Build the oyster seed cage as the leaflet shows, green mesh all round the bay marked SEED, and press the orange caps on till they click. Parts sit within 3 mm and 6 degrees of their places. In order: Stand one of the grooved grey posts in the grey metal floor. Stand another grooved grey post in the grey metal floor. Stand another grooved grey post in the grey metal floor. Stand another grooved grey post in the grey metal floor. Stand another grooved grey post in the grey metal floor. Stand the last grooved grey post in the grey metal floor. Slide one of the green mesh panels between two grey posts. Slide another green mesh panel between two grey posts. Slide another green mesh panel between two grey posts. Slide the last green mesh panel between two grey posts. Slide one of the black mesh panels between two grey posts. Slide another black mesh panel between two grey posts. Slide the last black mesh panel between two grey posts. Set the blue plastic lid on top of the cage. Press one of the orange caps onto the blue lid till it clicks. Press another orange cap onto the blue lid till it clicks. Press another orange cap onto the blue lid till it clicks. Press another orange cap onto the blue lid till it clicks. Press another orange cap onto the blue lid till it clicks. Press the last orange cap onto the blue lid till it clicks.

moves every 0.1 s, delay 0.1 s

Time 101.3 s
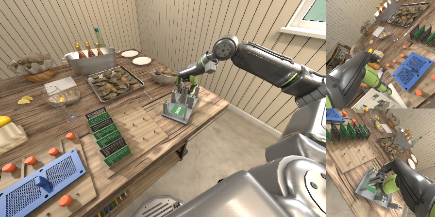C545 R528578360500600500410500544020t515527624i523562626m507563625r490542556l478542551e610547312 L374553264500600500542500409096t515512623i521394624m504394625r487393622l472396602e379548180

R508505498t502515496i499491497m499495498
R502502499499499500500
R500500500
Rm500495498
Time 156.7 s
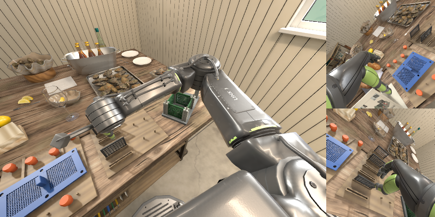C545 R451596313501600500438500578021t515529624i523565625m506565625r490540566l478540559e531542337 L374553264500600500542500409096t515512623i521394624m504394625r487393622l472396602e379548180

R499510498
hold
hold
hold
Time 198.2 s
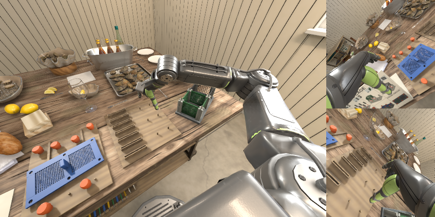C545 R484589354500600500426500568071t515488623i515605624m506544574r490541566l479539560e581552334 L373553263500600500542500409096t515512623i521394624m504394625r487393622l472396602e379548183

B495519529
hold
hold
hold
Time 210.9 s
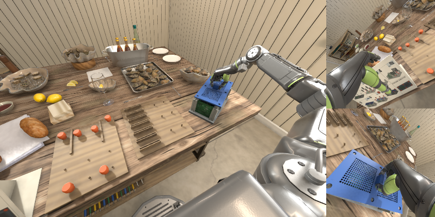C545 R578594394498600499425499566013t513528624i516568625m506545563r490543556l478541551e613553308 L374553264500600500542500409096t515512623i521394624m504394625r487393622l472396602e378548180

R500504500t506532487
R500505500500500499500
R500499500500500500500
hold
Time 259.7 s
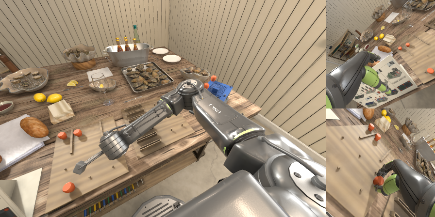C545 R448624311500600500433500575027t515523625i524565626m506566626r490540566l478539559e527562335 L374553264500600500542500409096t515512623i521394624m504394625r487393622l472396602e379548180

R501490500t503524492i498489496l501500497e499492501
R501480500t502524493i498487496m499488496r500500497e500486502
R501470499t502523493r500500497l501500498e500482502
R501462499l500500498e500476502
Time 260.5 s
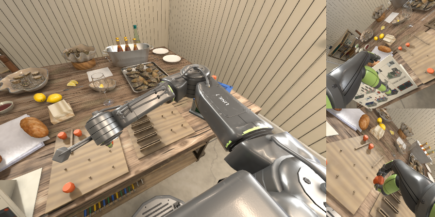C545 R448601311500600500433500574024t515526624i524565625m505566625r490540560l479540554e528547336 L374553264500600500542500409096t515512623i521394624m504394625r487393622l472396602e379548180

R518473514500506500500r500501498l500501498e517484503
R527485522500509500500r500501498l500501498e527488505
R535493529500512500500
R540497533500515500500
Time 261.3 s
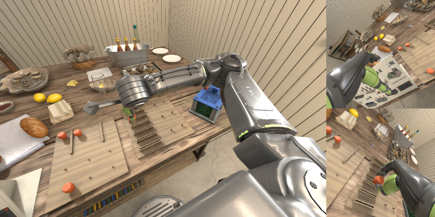C545 R473588332500600500459500591024t515526624i524565625m505566625r490543556l478541551e554542339 L374553264500600500542500409096t515512623i521394624m504394625r487393622l472396602e379548180

R544499532500515500500e538501493
R544499531500515500500
R545499530501515500500
R546499530501515499500
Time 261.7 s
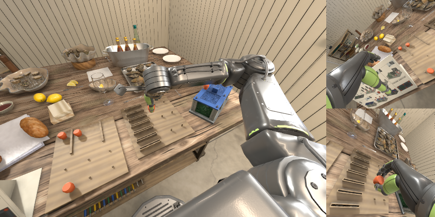C545 R491588347500600500481500598024t515526624i524565625m505566625r490543556l478541551e572542336 L374553264500600500542500409096t515512623i521394624m504394625r487393622l472396602e379548180

R547499529500515499500
R547499528500515500500e532501485
R548500527501515500500e530500484
R548499525501515500500
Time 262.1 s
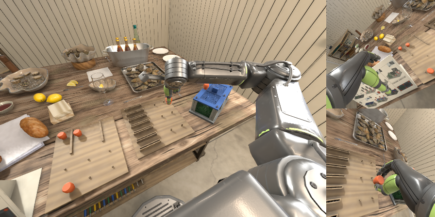C545 R511588360500600500504500600024t515526624i524565625m505566625r490543556l478541551e587544330 L374553264500600500542500409096t515512623i521394624m504394625r487393622l472396602e379548180

R548499524500515500500
R549500524500515500500
R549499524500515500500
R549499523501515499500
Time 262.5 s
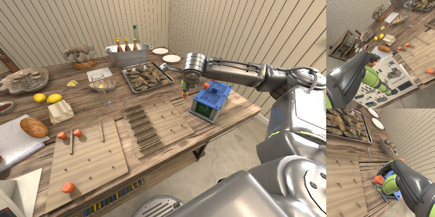C545 R532588371500600501527499596024t515526624i524565625m505566625r490543556l478541551e598546323 L374553264500600500542500409096t515512623i521394624m504394625r487393622l472396602e379548180

R549499523501515499500
R549499523500515500500
R549499523500515500500e510500490
R549499523501515500500t502527491i498486496e507497492
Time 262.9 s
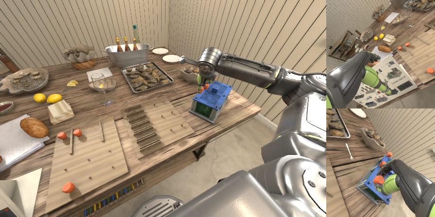C545 R554588381501600501548499587024t515526624i524565625m505566625r490543556l478541551e605547317 L374553264500600500542500409096t515512623i521394624m504394625r487393622l472396602e379548180

R549499523501515499500
R548499523501515499500t502528490i498485495m500486494
R548499523501515500500t503531488i498483494m500484493
R548500523500515500500t503533487
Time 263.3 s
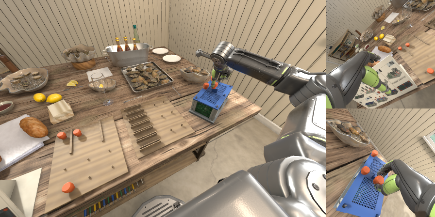C545 R578588393501600501569498572023t515527624i524565625m505566625r490543556l478541551e607547315 L374552264500600500542500409096t515512623i521394624m504394625r487393622l472396602e379548180

R547500522500514499500
R545500521501514499500i497483494
R541501520501513500500
R537503518501511500500
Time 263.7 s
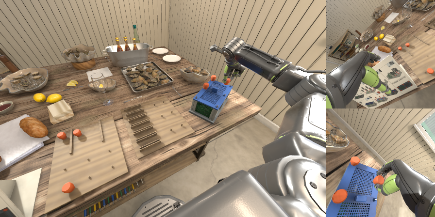C545 R596588402502600501582498557023t515527624i524564625m505566625r490543556l478541551e605547317 L374552264500600500542500409096t515512623i521394624m504394625r487393622l472396602e378548180

R526506513501508499500e490498509
R516508508501505499500
R507505504
R502502500500501500500
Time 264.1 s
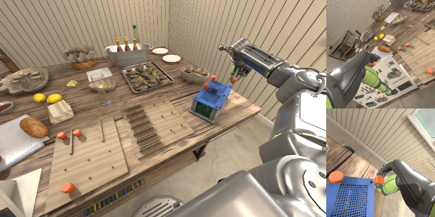C545 R609591408502600501589498546023t515527624i524564625m505566625r490543556l478541551e601547321 L374553264500600500542500409096t515512623i521394624m504394625r487393622l472396602e379548180

hold
hold
R499498500
hold
R498502501500500499500
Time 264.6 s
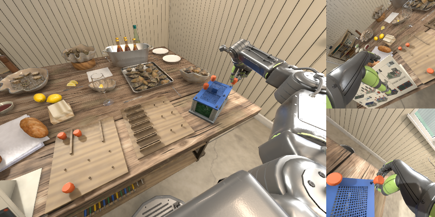C545 R610592408502600501589498545023t515527624i524564625m505566625r490543556l478541551e601547321 L374553264500600500542500409096t515512623i521394624m504394625r487393622l472396602e379548180

R496507502
R496511502
R498511501499500500500
R500508500
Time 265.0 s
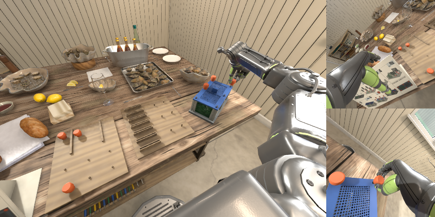C545 R608595409503600501589497545023t515527624i524564625m505566625r490543556l478541551e599548322 L374553264500600500542500409096t515512623i521394624m504394625r487393622l472396602e379548180

R500503499
hold
hold
hold
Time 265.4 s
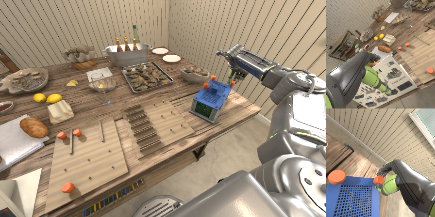C545 R608598409503600500589498545023t515527624i524564625m505566625r490543556l478541551e599549322 L374553264500600500542500409096t515512623i521394624m504394625r487393622l472396602e379548180

hold
hold
R498499500
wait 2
R498504500t505536485i497480493m500481492
R498510500t506539483i497479492m500480491
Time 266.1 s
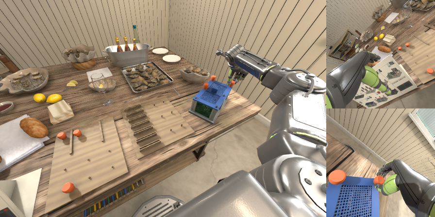C545 R608598409503600500589498545023t515527624i524564625m505566625r490543556l478541551e599549322 L374553264500600500542500409096t515512623i521394624m504394625r487393622l472396602e378548180

R498513500t506539482i497478491
R498517500
R498517500t505539482i496479492
hold
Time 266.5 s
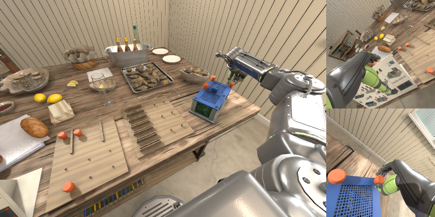C544 R609599410503600501589497545022t515528624i525564625m506566625r490543556l478541551e599550324 L374553264500600500542500409096t515512623i521394624m504394625r487393622l472396602e379548181

hold
hold
R499506501
R499498501t504530489i497484495m499484494
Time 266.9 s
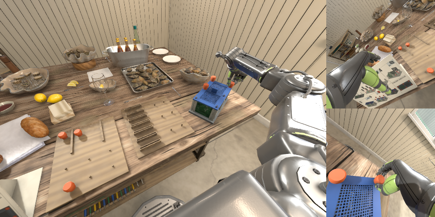C544 R609599410503600501589497545022t515529623i525565625m506567625r490543556l478541551e599550324 L374553264500600500542500409096t515512623i521394624m504394625r487393622l472396602e379548181

R498497501t501511497i499494498m500494498
R498496500t500499500i500501500m500501500
R498495500t500498500i500503500m500503500
R498492500t500496500i500505500m500505500
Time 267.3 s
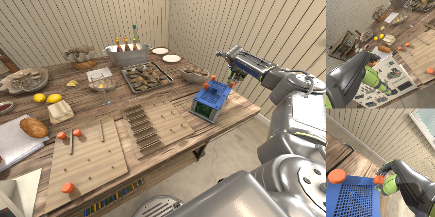C545 R608599409503600499589498545026t514526624i525567626m506569625r490543556l478541551e599550322 L374553264500600500542500409096t515512623i521394624m504394625r487393622l472396602e378548180

R498486500t501493500i499508500m500507500r500498504l500500503
R500480499m500507499r500499504l500499503
R501477499t501495501i499505500m500504500r500498507l501498506
R501477499500500501500t500495501i500505500m500503500
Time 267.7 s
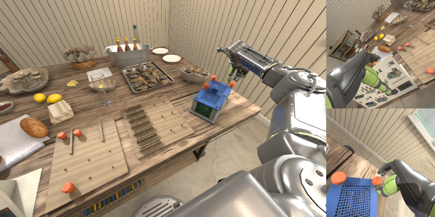C545 R608592409502600500589498545040t515520624i524574626m506576625r490541559l478541554e599548322 L374553264500600500542500409096t515512623i521394624m504394625r487393622l472396602e379548180

R500484499500500502500t500496500r500500504l500500503
R500491499500500502500i500502500r500500502l500500502
Rr500500502l500500502
Rr500500502
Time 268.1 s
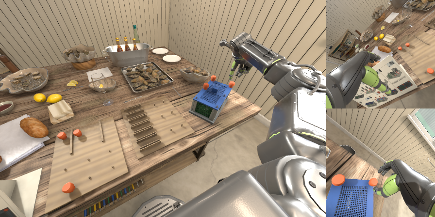C545 R608586409500600500589500545047t515516624i524578626m506578625r490541564l478540558e598546323 L374553264500600500542500409096t515512623i521394624m504394625r487393622l472396602e379548180

Rr500500502
hold
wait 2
B500504500
B500515499
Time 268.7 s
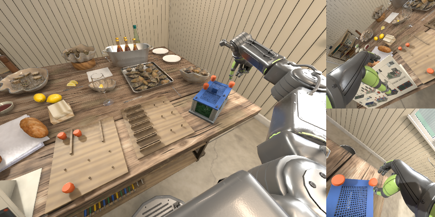C545 R608587409500600500589500545047t515516624i524578626m506578625r490541566l478540559e598546323 L374553264500600500542500409096t515512623i521394624m504394625r487393622l472396602e379548180

B500529497
B499542496
B499551495
B499554495
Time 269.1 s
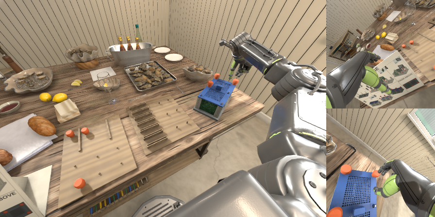C545 R607587409500600500589500546047t515516624i524578626m506578625r490541566l478540559e600546323 L373553263500600500542500409096t515512623i521394624m504394625r487393622l472396602e380549180

B499550496
B499541497
B500527497
B500512498
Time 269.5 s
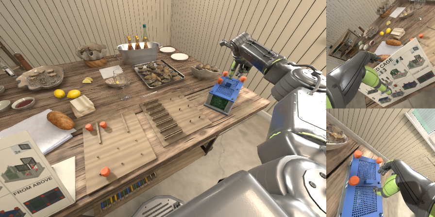C545 R608586410501600500589499546047t515516624i524578626m506578625r490541566l478540559e602546324 L374553264501600500542500409096t515512623i521394624m504394625r487393622l472396602e382548181

hold
hold
hold
hold
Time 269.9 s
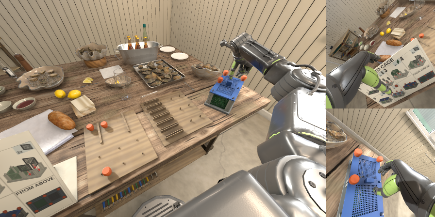C545 R608587409500600500589500545047t515516624i524578626m506578625r490541566l478540559e598546322 L374552264500600500542500409096t515512623i521394624m504394625r487393622l472396602e378548180

hold
hold
hold
hold
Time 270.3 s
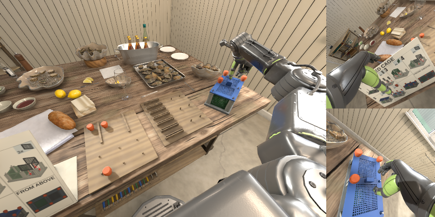C545 R608586409500600500589500545047t515516624i524578626m506578625r490541566l478540559e599546323 L374553264500600500542500409096t515512623i521394624m504394625r487393622l472396602e379548180

R492499497500497500500
R482499494500494500500
R470499490500492500500
R461499487500489500500
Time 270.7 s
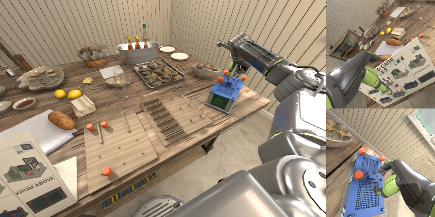C545 R602587408500600500586500551047t515516624i524578626m506578625r490541566l478540559e600546321 L374553264500600500542500409096t515512623i521394624m504394625r487393622l472396602e378548180

R454499485500486500500
R451499484500485500500
R449500484500485501500
R449500484499485501500e499497500
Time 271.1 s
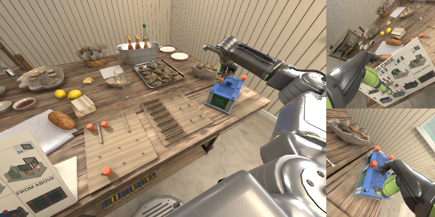C545 R582587401501600501574499568047t515516624i524578626m506578625r490541566l478540559e603548319 L374553264500600500542500409096t515512623i521394624m504394625r487393622l472396602e379548180

R450500484499485500500
R450499484500485500500
R449500484500485501500
R450499484500485501500
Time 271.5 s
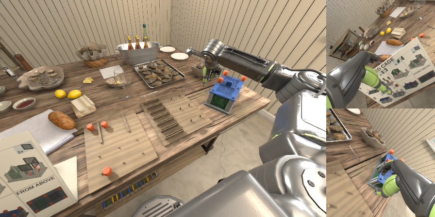C545 R560587394501600500556499583047t515516624i524578626m506578625r490541566l478540559e601547321 L374553264500600500542500409096t515512623i521394624m504394625r487393622l472396602e379548180

R450499484499485500500
R450499484499485500500e485497511
R450500484500485500500e484495511
R450500484500485500500
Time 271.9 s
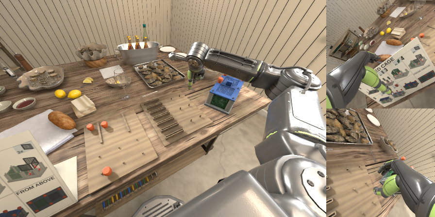C545 R537587387500600500536500593047t515516624i524578626m506578625r490541566l478540559e595547325 L374553264500600500542500409096t515512623i521394624m504394625r487393622l472396602e379548180

R450499484500485500500
R450499484500485501500
R450500484500485501500
R450500484500484500500e473496512
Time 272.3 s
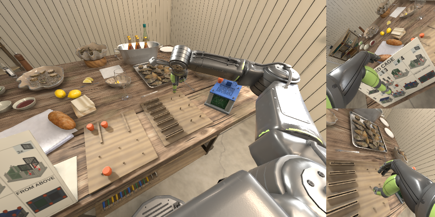C545 R515587380500600500514500599047t515516624i524578626m506578625r490541566l478540559e586546331 L374553264500600500542500409096t515512623i521394624m504394625r487393622l472396602e379548180

R451499484500484500500
R451499484500485500500
R451500484500485500500
R451499484500485501500e466499508
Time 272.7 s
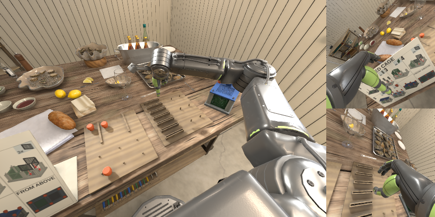C545 R493587373501600500490500599047t515516624i524578626m506578625r490541566l478540559e573545336 L374553264500600500542500409096t515512623i521394624m504394625r487393622l472396602e379548180

R451499484500485501500e467496506
R451499483500485500500
R451499483500485500500
R451499484500485501500
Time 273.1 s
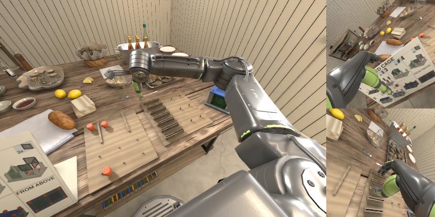C545 R470587366501600500467500594047t515516624i524578626m506578625r490541566l478540559e557544339 L374553264500600500542500409096t515512623i521394624m504394625r487393622l472396602e379548180

R452500484500485501500
R452500483500485500500e461498497
R451499483500485500500
R451499484501485501500
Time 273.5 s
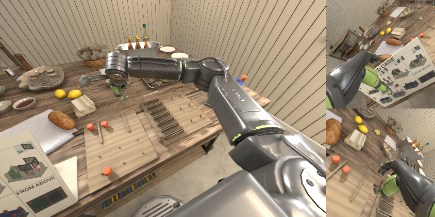C545 R448588358501600499446501584047t515516624i524578626m506578625r490541566l478540559e540545339 L374553264500600500542500409096t515512623i521394624m504394625r487393622l472396602e379548180

R452500484501485501500
R452499484500485500500
R453501484500486500500
R455504484500486501500e462502483
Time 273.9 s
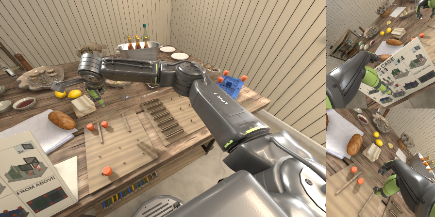C545 R426588352501600500428501570047t515516624i524578626m506578625r490541566l478540559e523546334 L374553264500600500542500409096t515512623i521394624m504394625r487393622l472396602e379548180

R460511486500487501500 Le500500500
R466518489501489501500
R476527492500493500500
R484528495500495501500
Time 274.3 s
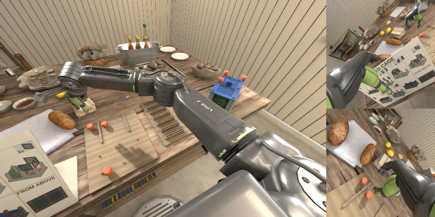C545 R409594346501600500417501556047t515516624i524578626m506578625r490541566l478540559e507549326 L374553264500600500542500409096t515512623i521394624m504394625r487393622l472396602e380548180

R492532497
R497530498501499501500e494515495
R500525499e497511497
R501519499e498508498
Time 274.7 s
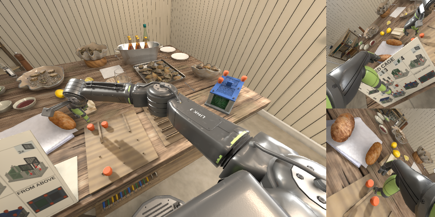C545 R405608345500600500415500553047t515516624i524578626m506578625r490541566l478540559e502557323 L375553264500600500542500409096t515512623i521394624m504394625r487393622l472396602e379548180

R502511499e498507498
Re498501499
hold
hold
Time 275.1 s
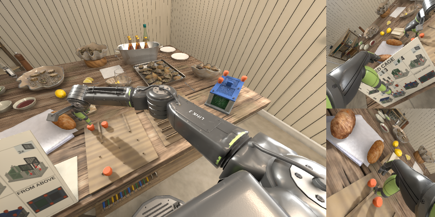C545 R406612345500600500415500553047t515516624i524578626m506578625r490541566l478540559e502559322 L374553264500600500542500409096t515512623i521394624m504394625r487393622l472396602e379548180

hold
hold
R502498500
R503498500
hold
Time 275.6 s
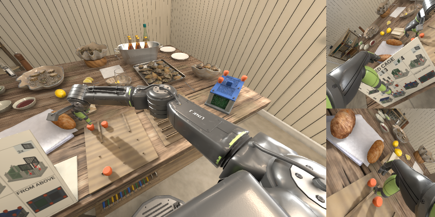C545 R406612345500600500415500553047t515516624i524578626m506578625r490541566l478540559e502559323 L374553264500600500542500409096t515512623i521394624m504394625r487393622l472396602e379548181

hold
hold
R501505499
R501513498
R501519498
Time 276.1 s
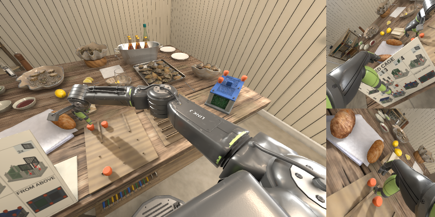C545 R406613345500600500415500553047t515516624i524578626m506578625r490541566l478540559e503559323 L374553264500600500542500409096t515512623i521394624m504394625r487393622l472396602e379548181

R501522498t500505500i500494500m500495500
R502519499
R502515499i500494500m500495500
R501507500t500504500i500494500m500495500
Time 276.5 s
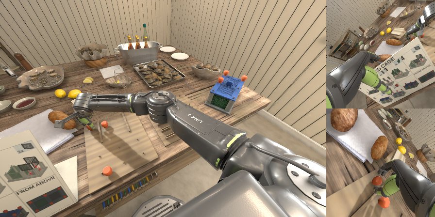C545 R406622344500600500415500553040t515519624i524574626m506575625r490541566l478540559e502564321 L374553264500600500542500409096t515512623i521394624m504394625r487393622l472396602e379548181

Rt500503500i500494500m500495500
Rt500503500i500494500m500495500
Rt500504500i500494500m500495500
Rt500504500i500494500m500495500
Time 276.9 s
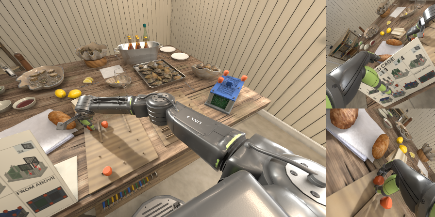C545 R406624344500600500415500553030t515523624i524567626m506569625r490541566l478540559e502565321 L374553264500600500542500409096t515512623i521394624m504394625r487393622l472396602e379548181

Rt500499500m500495500
Rt500506499i499496499m500497499
Rt502520495i498491497m500493497r500500498l501500498
R502498499t503533489i497486494m499488494r500500497
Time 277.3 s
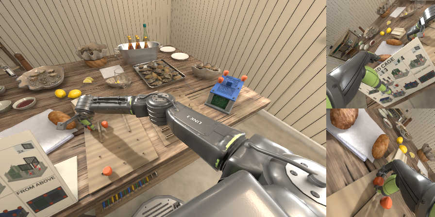C545 R406624344500600500415500553027t515522625i524563626m506565626r490541566l478540559e502565321 L374553264500600500542500409096t515512623i521394624m504394625r487393622l472396602e379548181

R502490499t504535487i497484493m499486493l501501497
R501481500t503534487i497482493m499484493r500500497
R501470500r500500497l501500498
R502462499l500500498
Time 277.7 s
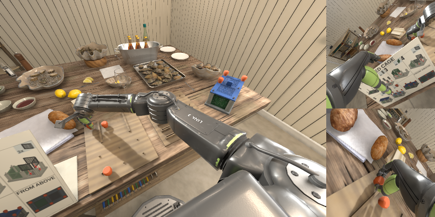C545 R406620344500600500415500553023t515526624i523563625m505565625r490541563l479540556e502564322 L374553264500600500542500409096t515512623i521394624m504394625r487393622l472396602e379548181

R502453499r500500497l500500498e500473504
R502449499
R505451500r500501497l500501498
R510458502500502500500
